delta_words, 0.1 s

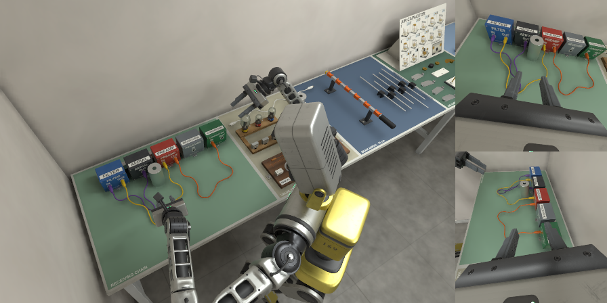R 49 884 912, -75 59 -29, -49 -22 84, 54. L -220 982 531, -35 58 74, 91 0 42, 37. Base. Camera 1156, 1 79 61, 100 -1 0

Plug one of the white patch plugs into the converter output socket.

R down 12 away 50 cw 1 tipright 3 L right 0 B500500500
